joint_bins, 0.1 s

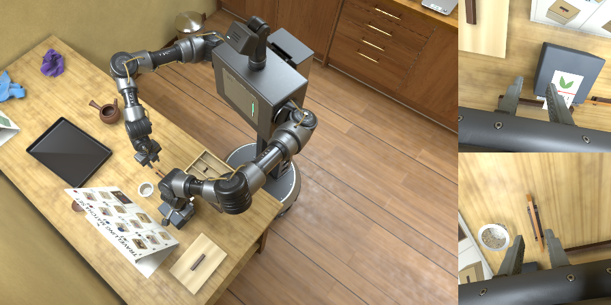R joints 104 14 -119 95 -64 12 69, 537 -132 130, -1 0 -100, -98 -19 1, 32. L joints 105 15 -120 89 -64 15 -8, 568 153 142, 0 0 -100, 16 -99 0, 36. Torso joints 745. Base. Camera 630 631 1453, -26 -39 -88, -78 62 -5

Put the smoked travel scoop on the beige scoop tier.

127 128 128 127 129 127 127 75 128 128 128 128 128 128 128 84 128 128 128 128
